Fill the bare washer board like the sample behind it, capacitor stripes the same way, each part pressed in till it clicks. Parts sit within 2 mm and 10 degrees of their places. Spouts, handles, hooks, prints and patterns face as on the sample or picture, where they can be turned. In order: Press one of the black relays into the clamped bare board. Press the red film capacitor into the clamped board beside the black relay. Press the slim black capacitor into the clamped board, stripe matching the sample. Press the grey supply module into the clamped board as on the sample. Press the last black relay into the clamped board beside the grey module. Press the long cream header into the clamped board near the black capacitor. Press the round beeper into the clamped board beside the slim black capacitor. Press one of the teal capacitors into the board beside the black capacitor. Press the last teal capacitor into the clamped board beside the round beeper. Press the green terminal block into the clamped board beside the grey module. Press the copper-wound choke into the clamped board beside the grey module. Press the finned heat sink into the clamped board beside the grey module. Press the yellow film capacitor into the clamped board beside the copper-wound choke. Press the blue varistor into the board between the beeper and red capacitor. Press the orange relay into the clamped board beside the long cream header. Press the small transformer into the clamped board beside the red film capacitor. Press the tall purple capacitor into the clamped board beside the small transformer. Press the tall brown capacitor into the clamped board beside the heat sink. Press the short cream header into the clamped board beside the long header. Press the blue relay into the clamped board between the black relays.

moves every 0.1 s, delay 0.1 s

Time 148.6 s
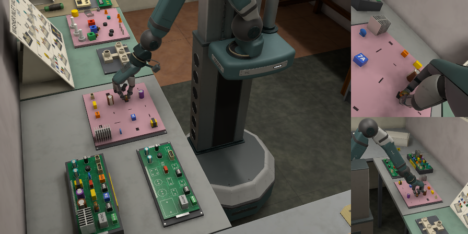C542 R452722521500600499405500468000t515538625i516556626m507544574e528599552

Rm500500497
Rt501506498i501495498m500500497
R500495500t500504499i500497499m500500497
R500485500m500500497
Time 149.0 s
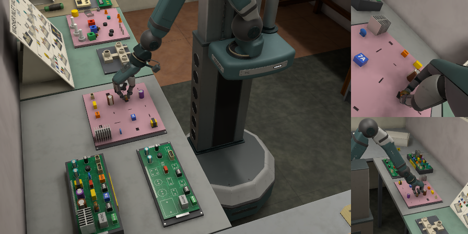C542 R452722521500600499405500468000t515540624i516555625m507544570e528599552

R503471497499500500500i501496499m500500497
R507458492498500499500t501504498m500500497
R517462482496501499500
R529480469492502498500t501505498
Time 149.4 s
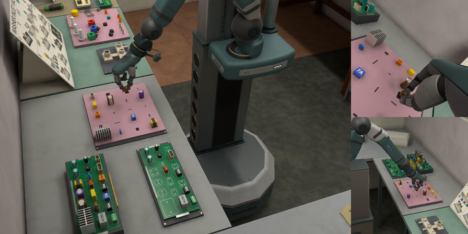C542 R454708518501600497405500468000t515539624i516556625m507544566e536595555

R531496466491503497500t501506498i501494498
R524502473493502497500t501507498i501493498m500501498
R515503483495501498500t501509497i501492497
Rt501507498i500494498m500501498
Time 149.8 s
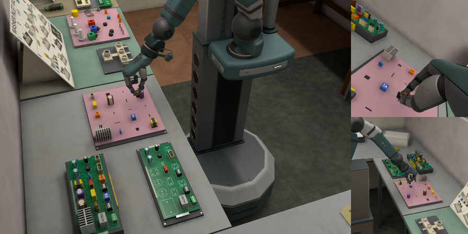C542 R465706507504599486404500471000t515539624i517555625m507545565e545592555

Rt501504499i500497499
R501500499m500500501
hold
Rm500499502
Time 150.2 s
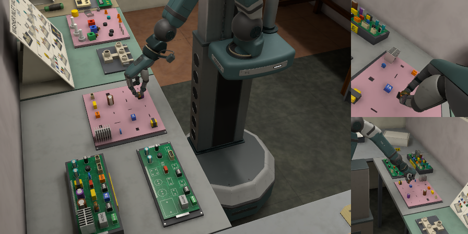C542 R466706505504599485404500471000t515539624i516555625m507545565e545592554

hold
B505500500
B514500500
B524500500
B534500500
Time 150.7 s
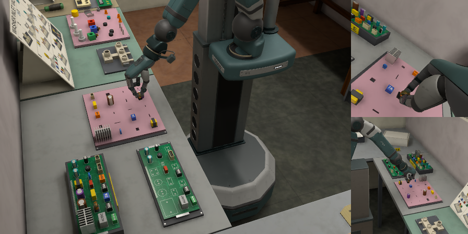C542 R467706503504599485404500471000t515539624i516555625m507544566e546592552

B542500499
B550500499
B557500499
B562500499
